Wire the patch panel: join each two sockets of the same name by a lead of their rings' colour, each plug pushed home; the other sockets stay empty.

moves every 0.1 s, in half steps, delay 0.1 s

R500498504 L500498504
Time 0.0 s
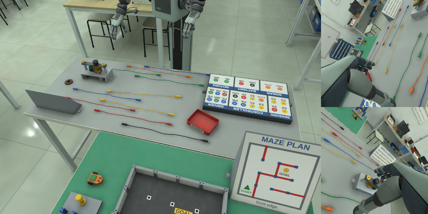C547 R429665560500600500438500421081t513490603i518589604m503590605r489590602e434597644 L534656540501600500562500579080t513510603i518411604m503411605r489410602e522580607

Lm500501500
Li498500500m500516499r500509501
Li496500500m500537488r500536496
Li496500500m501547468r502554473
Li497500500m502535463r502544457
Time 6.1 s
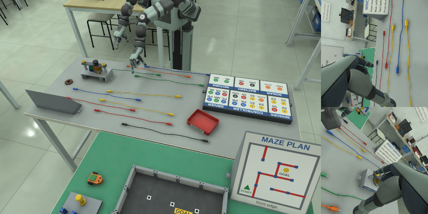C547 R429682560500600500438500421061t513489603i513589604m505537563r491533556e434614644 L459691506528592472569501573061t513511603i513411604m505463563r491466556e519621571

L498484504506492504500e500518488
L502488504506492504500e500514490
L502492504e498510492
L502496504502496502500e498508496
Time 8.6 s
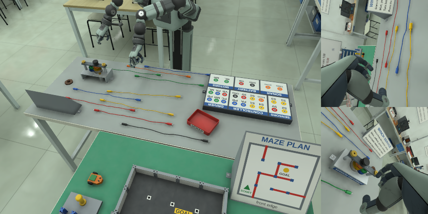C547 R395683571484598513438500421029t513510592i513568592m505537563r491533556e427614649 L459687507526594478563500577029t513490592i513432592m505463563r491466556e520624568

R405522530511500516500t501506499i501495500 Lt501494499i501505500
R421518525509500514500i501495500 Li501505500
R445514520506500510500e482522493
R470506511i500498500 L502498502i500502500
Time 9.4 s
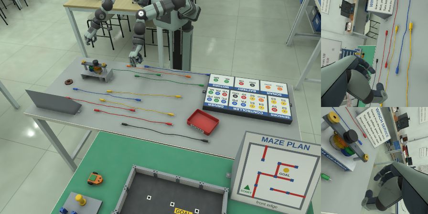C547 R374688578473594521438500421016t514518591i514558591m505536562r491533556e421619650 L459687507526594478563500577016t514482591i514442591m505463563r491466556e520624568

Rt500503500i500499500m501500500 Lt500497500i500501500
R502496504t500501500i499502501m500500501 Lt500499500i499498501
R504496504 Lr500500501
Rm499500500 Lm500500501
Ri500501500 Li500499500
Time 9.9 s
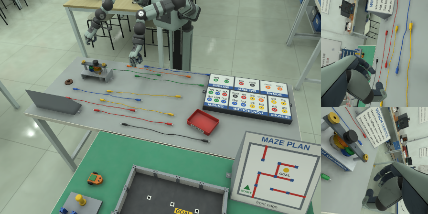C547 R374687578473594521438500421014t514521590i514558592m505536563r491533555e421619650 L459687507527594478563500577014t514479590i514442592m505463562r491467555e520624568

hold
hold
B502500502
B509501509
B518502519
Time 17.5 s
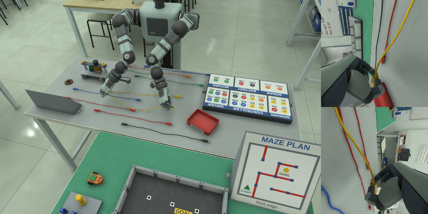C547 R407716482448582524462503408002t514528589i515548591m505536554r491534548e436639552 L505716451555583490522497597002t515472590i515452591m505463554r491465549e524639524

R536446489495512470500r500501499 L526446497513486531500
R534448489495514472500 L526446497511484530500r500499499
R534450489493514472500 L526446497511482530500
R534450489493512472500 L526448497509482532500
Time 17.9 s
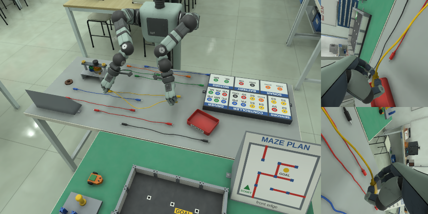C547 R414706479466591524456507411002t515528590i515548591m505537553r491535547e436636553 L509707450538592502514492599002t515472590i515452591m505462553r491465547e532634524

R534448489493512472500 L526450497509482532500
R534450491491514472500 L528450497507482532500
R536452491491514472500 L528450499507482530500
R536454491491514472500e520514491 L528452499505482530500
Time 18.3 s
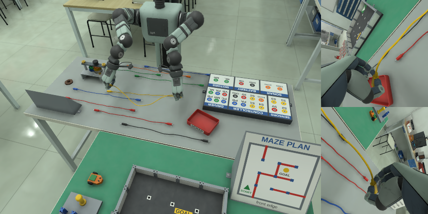C547 R423695475489597520448512415002t515528590i515548591m505537553r491535547e437633554 L515695448512598513502487599002t515472590i515452591m505462553r491464547e543630526

R541460486489514472500e524518491 L528458497505482530500
R547474484489516472500 L534474495505482530500
R557488482489518472500 L540486494503484528500
R563498479487518471500 L546494494501484526500
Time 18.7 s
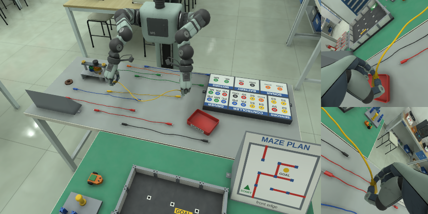C547 R431688471508599514443516419002t515528590i515548591m505537553r491535547e440636553 L520688447492598517494482598002t515472590i515452591m505462553r491464547e549630526

R565500479485518471500e514514495 L548498494501482526500
R561500479485518471500e508506498 L546500494501482526500
R561500479485518473500e506506498 L542498494501484526500
R563502479485520473500t500507496i501493496r500501500e508512496 L542498494501484526500
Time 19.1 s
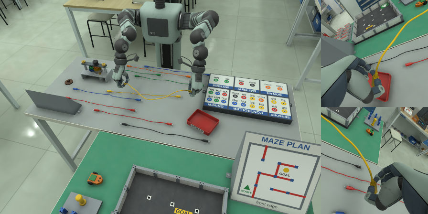C547 R447687464532595499436521427002t515528590i515548591m505537553r491535547e444638552 L530688445469594516485478596002t515472590i515452591m505462553r491464547e563633527

R561502481485518473500t500506497e512516496 L540500496501484524500
R549500484487516479500i501494497 L534500497499486520500
R536500491489512484500 L524498499499490514500
R518498497494506490500 L512498502
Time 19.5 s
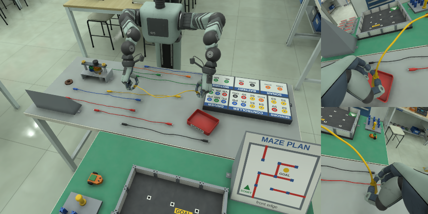C547 R459688459545588487431525432002t514528590i515548591m505537553r491536547e446640552 L537688443454588513479475594002t515472590i515452591m505462553r491464547e569636528

L502498504500498502500
hold
hold
hold
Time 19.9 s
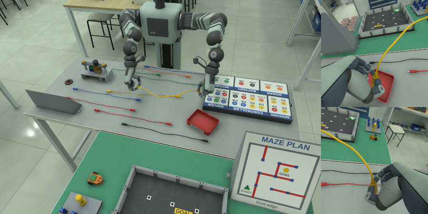C547 R461688458548586483430526433002t514528590i515548591m505537553r491536547e446640551 L539688443451586512477474594002t515472590i515452591m505462553r491464547e571637529

hold
R498500508
R496502512
R494500510
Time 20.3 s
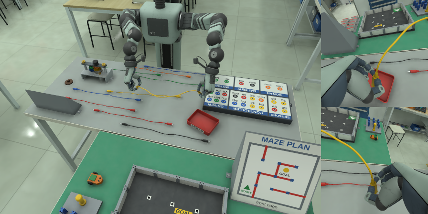C547 R461688458548586483430526433002t514528590i515548591m505537553r491536547e445640551 L539688443451586512477474594002t515472590i515452591m505462553r491464547e571637529

hold
R498498506
hold
B500501500
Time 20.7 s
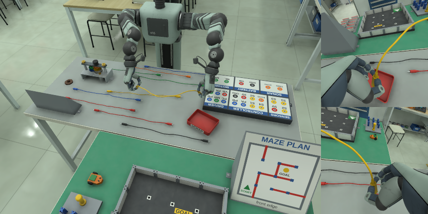C547 R461688459548586483430526433002t514528590i515548591m505537553r491536547e444639552 L539688443451586512477474594002t515472590i515452591m505462553r491464547e571637529

B499505502
B498513505
B496522509
B495531512
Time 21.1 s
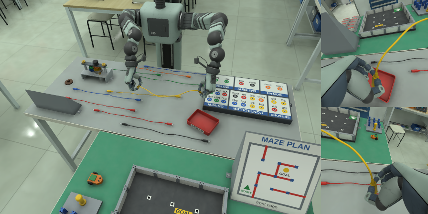C547 R465688458549586483431526433002t514528590i515548591m505537553r491536547e450639550 L543687443451586511476475594002t515472590i515452591m505462553r491464547e577637529

R506500506500500502500 B494538515
B493544518
R500500504 B492550520
B491555522
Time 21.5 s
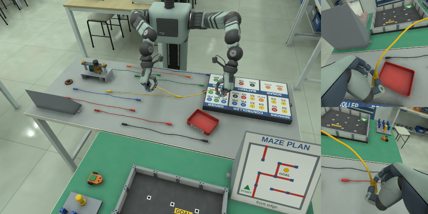C547 R486688455549586485433526430002t514528590i515548591m505537553r491536547e465639547 L565688443450586509473474593002t515472590i515452591m505462553r491464547e593637530

B490558523
B490561524
B490562525
B489562525
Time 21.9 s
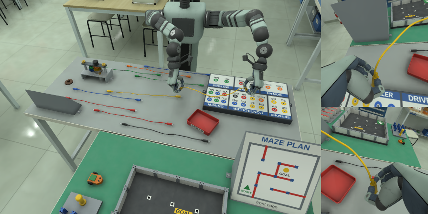C547 R522688452549586489438526426002t514528590i515548591m505537553r491536547e495640543 L601688445450586506467474591002t515472590i515452591m505462553r491464547e623637534

B489561524
B490559523
B491556522
B491551521
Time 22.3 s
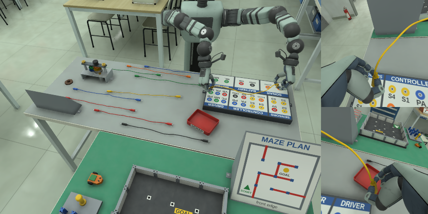C547 R560688452550586492444526422002t514528590i515548591m505537553r491536547e526640540 L639688451449586502460474588002t515472590i515452591m505462553r491464547e655637541

L496498502 B492545518
B494539516
B495532513
B496524510
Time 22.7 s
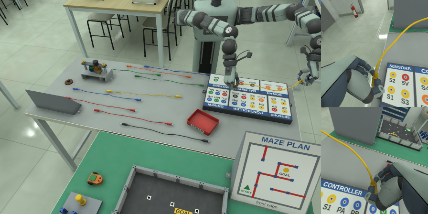C547 R589688453550586495448526419002t514528590i515548591m505537553r491536547e550640540 L669688457449586499456474586002t515472590i515452591m505462553r491464547e679637548

B497516506
B499508503
hold
hold
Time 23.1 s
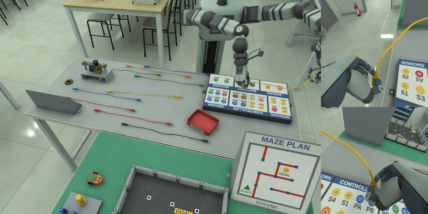C547 R600688454550586496450526417002t514528590i515548591m505537553r491536547e560640540 L680688459449586498454474585002t515472590i515452591m505462553r491464547e688637550

hold
hold
hold
hold
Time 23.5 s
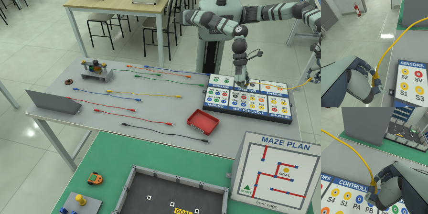C547 R600688454551586496450526418002t514528590i515548591m505537553r491536547e560640540 L679688459449586498454474585002t515472590i515452591m505462553r491464547e688637550

hold
hold
R506502504496502494500 L482498501494498506500
R520500505490504488500 L468498499489496512500
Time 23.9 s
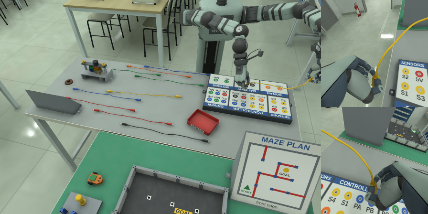C547 R600688454551586496450526417002t514528590i515548591m505537553r491536547e559639540 L679688459449586498454474585002t515472590i515452591m505462553r491464547e689638551

R532500505483506485500 L454500500483494519500
R538500504479506481500 L444500496479494521500
R538514502477506477500 L448514496477492523500
R532528503477506475500 L454528496477494525500
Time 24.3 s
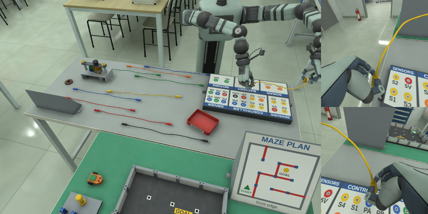C547 R607688454558580485449522417002t514528590i515548591m505537553r491536547e553639538 L670688458440579487453478586002t515472590i515452591m505462553r491464547e695641555

R528540501477506475500 L460540498477494525500t501492497i501507496
R524546501475506475500 L464544497475494523500t501493498i501506497
R522558503473504479500 L468556499473496519500
R518568503471504485500 L472568499473498513500t501493497i502507496
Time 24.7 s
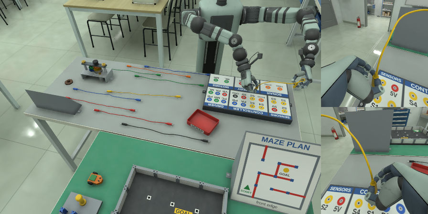C547 R614697453571562468449515416002t514528590i515548591m505537553r491536547e544647534 L661697456427562470452486587002t515472590i515452591m505462553r491464547e704655560

R510570504474502495500 L482570501474498503500
R504564504476500505500 L492566502476498495500
R498548502482500507500e512540496 L498550502482500493500i500506497
R498532502488500504500 L496532502488500494500
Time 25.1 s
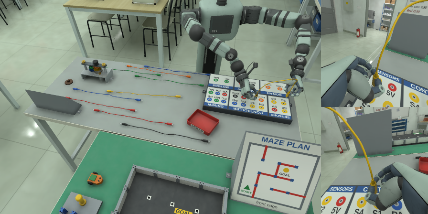C547 R617711453571555457448500414002t514528590i515548591m505537553r491536547e545657533 L658711456427555460452500588002t515472590i517452591m505462553r491464547e705663561

R496514502 L496514502
R498504504
hold
hold
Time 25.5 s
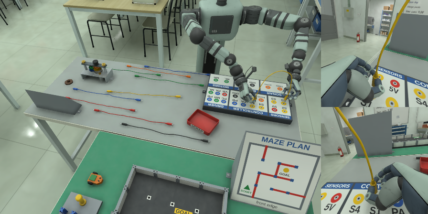C547 R617714453571554455448496415002t514528590i515548591m505537553r491536547e545658533 L658714456428555458452504588002t515472590i516452591m505462553r491464547e704665561

hold
hold
R498496500
R498496496
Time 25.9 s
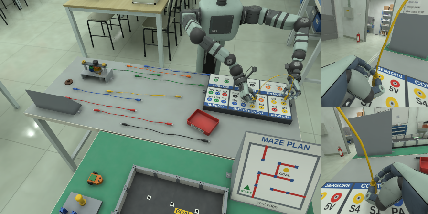C547 R617714453571554455448497415002t514528590i515548591m505537553r491536547e545658533 L658714456428555458452504588002t515472590i515452591m505462553r491464547e704665561

hold
R498498500500500502500
R498498502
hold
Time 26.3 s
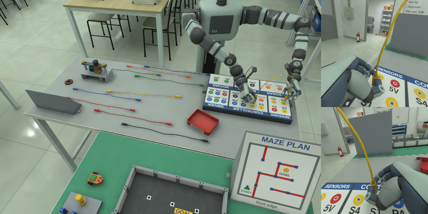C547 R617714452570555455448496415002t514528590i515548591m505537553r491536547e546658533 L658714456428555458452504588002t515472590i515452591m505462553r491464547e704665561

hold
hold
R496510504502500500500 L502510502500500496500
R496522506506500502500 L504520502500502494500
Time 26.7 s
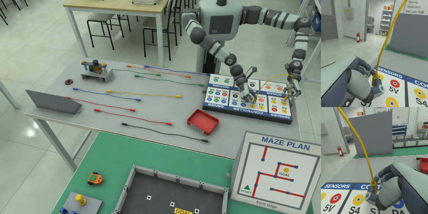C547 R617714452570555455448496415002t514528590i515548591m505537553r491536547e546658533 L658714456428555458452504588002t515472590i515452591m505462553r491464547e704665561

R496520504 L502520502
R498512502 L500512502500500498500
R498508502 L498508502
R498510504 L498510502
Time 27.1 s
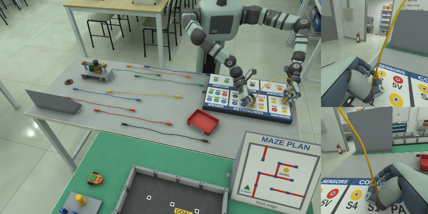C547 R616718452570557456448498414002t514528590i515548591m505537553r491536547e546661533 L659719455429557458453506588002t515472590i515452591m505462553r491464547e704666560

R496512504 L498512502
R498514502t501507497i502493496 L498512502
R498512502t501509496i502491495 L498512502t500492496i502508496
Rt500511495i502490494 Lt500490495i502509495
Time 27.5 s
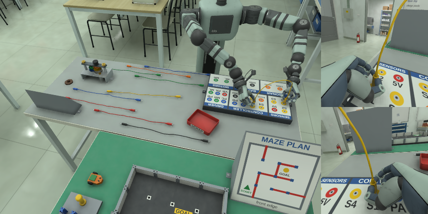C547 R616719452570557456448498415002t516528589i517548591m505537553r491536547e547662533 L659720456429556458452506588002t516472590i516452591m505462553r491464547e703667559

Rt500512494i502488493 Lt500488494i502511493
Rt500514493i502487492 Lt500487493i501512492
Rt500515492i502485491 Lt500485492i502514491
hold
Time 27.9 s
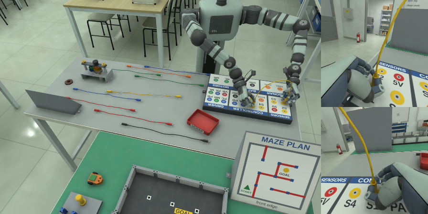C547 R616720452570557456448498415002t516528589i515548591m505537553r491536547e547662533 L659721455429557458452506588002t516472589i516452591m505462553r491464547e703667559

hold
Ri503485490
R500504504500500508500 L498502504502500494500
R500506506497502522500 L498504506503498482500
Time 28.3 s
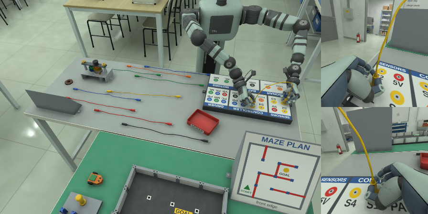C547 R616720452569557456448498415002t516528589i516548591m505537553r491536547e547662533 L659721455429557458453506588002t516472589i515452591m505462553r491464547e703667559

R502508508499502530500 L498506506505498474500
R500510506507502528500 L498510506509498474500e494490488
R498510504513502523500 L500512504513498475500
R498512504515502523500 L498514504515496475500
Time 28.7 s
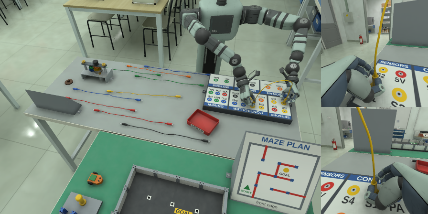C547 R616721453557569456448490415001t516529589i515548591m505537553r491536547e553660534 L659721456440569459453511587001t517471589i515452591m505462553r491464547e703664558

R498516506 L500518504511498484500
R496520506500500500500 L502522506502500500500
R496522506496498492500 L502526506498502508500
R496524506t498514494i504484489 L502526506
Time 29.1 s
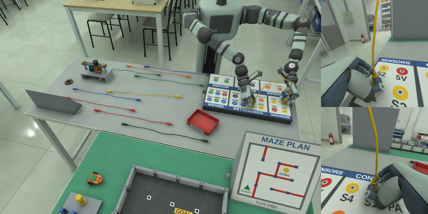C547 R616722453554572457448489415001t518529588i515548591m505537553r491536547e556661534 L659723456444573461453511587001t518471589i515452591m505462553r491464547e701664556

L500520504
hold
Lt497486493i503516490
hold
Rt496513494
R500520504506500504500 L502520504
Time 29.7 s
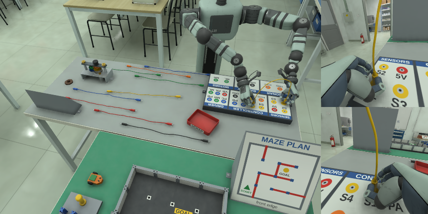C547 R616722453555572457448489415001t518530588i515548591m505537553r491536547e555661534 L659723456443572460453511587001t518471589i516452591m505462553r491464547e701664556

R500522504508500508500 L502520504508500500500
R500524504508500508500 L502522502
R500528506t499514493i504485490 L502524502
R498532506 L502526504
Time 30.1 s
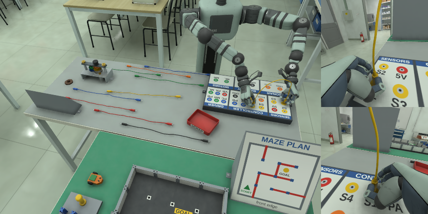C547 R616722453552575459448490415001t518530588i515548591m505537553r491536547e558661535 L659723456443572461453509588001t518471589i516452591m505462553r491464547e701664556

R498532504504498502500
R498528506 Lt498486493i502515491
R498528506
hold
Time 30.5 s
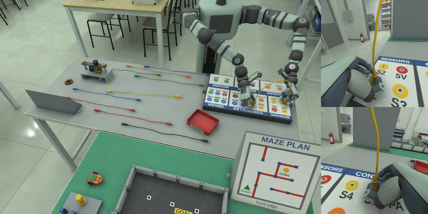C547 R616724453552575459448489415000t520530588i515549591m505537553r491536547e558662535 L659723456443572461453510588001t519471589i516452591m505462553r491464547e701664556

hold
R498528504
R498530504
R498532504
R496532506
hold
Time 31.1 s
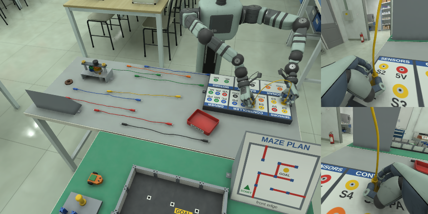C547 R616724453552575459448489415000t520530587i515549591m505537553r491536547e558663535 L659723456443572461453510588001t519471588i516452591m505462553r491464547e701664556

hold
R498512504t498509496i503488493 L502510504t498489495i501512493
R498498504t499503499i501495498 L502500504t499496499i500504498
R498496504t500499500i501500500 L502496504t500501500i499500500
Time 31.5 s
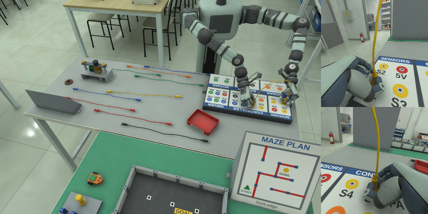C547 R616724453552575459449490415000t520530587i515549591m505537553r491536547e558662535 L659723456443573462453509588001t519471589i517452591m505462553r491464547e701664556

R496494506t501500500i500500499 L502494504t499500500
R490484510t501500500 L508484508
R481468515i500500499 L517468515t500500499i500500499
R465442525500500502500t500498501i500502500 L529442527502500498500t500502499i500498499
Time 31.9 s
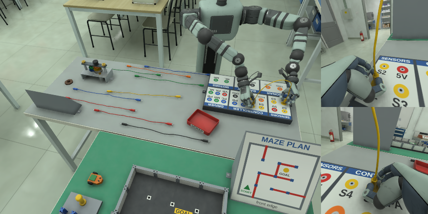C547 R615723453552576461449491415003t521529588i515551592m505537553r491536547e556660534 L660723456443574463453508588003t519473589i516451592m505462553r491464547e702662557

R451424532502496504500t498493502i499507500m500500502r500499502 L531426535504502494500t499506500i500492500m500500502r500501502
R445426530508492512500t496492502i499508500m500500505r500499504 L516428537509504486500t497507501i499491500m500500505r500501504
R443442520513486519500t495495501i499505500m500500506r500499504 L497442534515506475500t497504502i499494501m500502506r500500505
R445452514515484525500t496497501m500500505r500499505e464454509 L487450531517508469500t497502501m500501506r500501505
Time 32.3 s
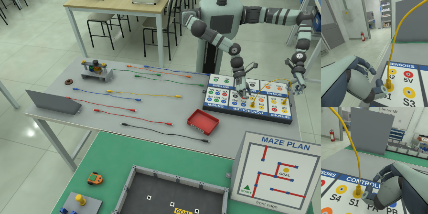C547 R606708460549580465453491412012t518522590i514557591m505537556r491535550e543644535 L666708463448579467455507589012t517478589i515443591m505463556r491465550e706654564

R444456512515484527500t497499501m500500505r500499504 L487454531519508469500t498501501i499499500m500500505r500501504e483462487
R449454516515484527500r500499503 L487454531517508469500r500501503
R449452516513482527500r500499502 L487456533517508469500r500500502
R447450516511482528500 L487454533517508469500
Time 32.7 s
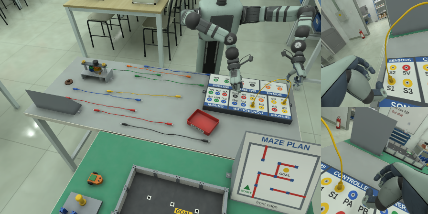C547 R596700462537590478463493407014t515521590i514558591m505537561r491534554e538637538 L664700469463590479460506592014t515479590i514442591m505463562r491466554e704648563

R445454516511482528500r500500501 L487456533515506469500
R445458516509482528500 L485458533515508467500
R445462516509482528500 L485462535515508467500
R439474519507482530500 L483474537513508469500
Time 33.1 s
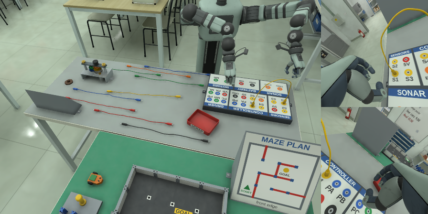C547 R584691466521597490477495403014t515521591i514558591m505537562r491534555e534628542 L662691476484598490467504594014t514479590i514442591m505463562r491466555e698637560

R433486519505482530500 L484488539511506474500
R431496519505482530500 L484496541511506474500e466460493
R431498521505482530500 L482498543511508474500e462452498
R429500521503482530500 L482498543509508474500e460454500
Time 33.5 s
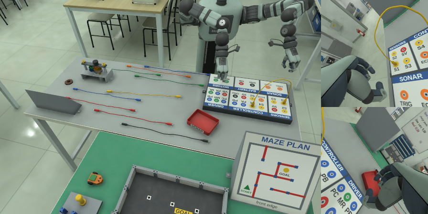C547 R569688470498600497493497400014t515521591i514558591m505537562r491534556e528621547 L660688485507600499473502596014t514479590i514442591m505463562r491466555e689626559

R429498521501482530500 L482500543509506476500e458456500
R431498521501482530500 L484500543509506476500e452458500
R433498521501482530500 L484498541509506476500e450458500
R445500518499486524500 L485498533507506480500e456466500
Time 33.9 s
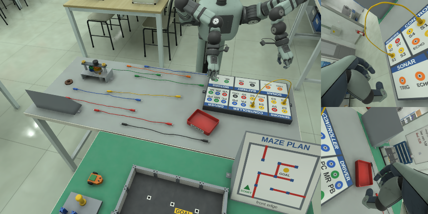C547 R555687474479598497506498400014t515521591i514558591m505537562r491534556e524618550 L658688492522597504478501597014t514479590i514442591m505463562r491466555e683619560

R461500514499490518500 L489498524503504486500e466476499
R480500507500494510500 L495500514502502492500
R494498502
hold
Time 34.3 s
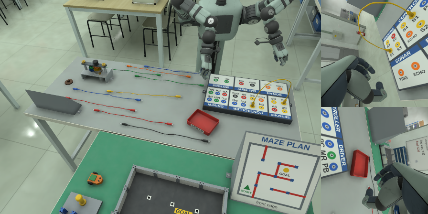C547 R546687477466594495514500401014t515521591i514558591m505537562r491534556e520616553 L656687497533594506481501598014t514479590i514442591m505463562r491466555e676613561

L500500502
hold
hold
R500500504
hold
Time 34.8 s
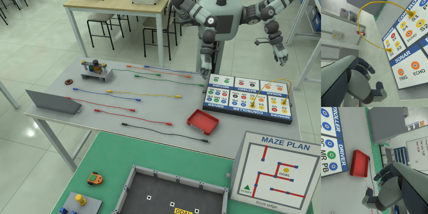C547 R546687477466594495514500401014t515521591i514558591m505537562r491534556e520616553 L656687497533594506481500598014t514479590i514442591m505463562r491466555e676614561

hold
hold
B499497497
B494490489
B487480476
